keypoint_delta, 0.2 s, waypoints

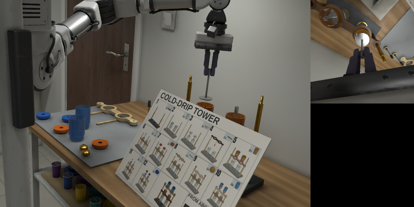R 191 220 1078, 0 100 0, -100 0 3, 10. Base. Camera 548, 2 30 95, 100 -8 0

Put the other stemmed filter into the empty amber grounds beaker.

R500508500495499501504500500
